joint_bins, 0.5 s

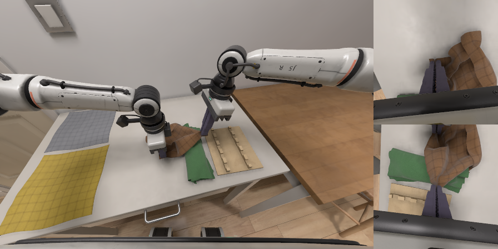R joints 100 29 -99 97 -76 77 -38, 452 -67 884, -4 16 -99, 97 23 0, 3. L joints 96 31 -105 112 90 -77 3, 394 96 814, 0 -1 -100, 98 22 0, 3. Torso joints 294. Base. Head 0 48. Camera 148 0 1261, 67 0 -74, 0 -100 0

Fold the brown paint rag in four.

129 128 128 129 128 129 128 1 130 130 129 131 128 127 130 0 128 128 128 128 128 128
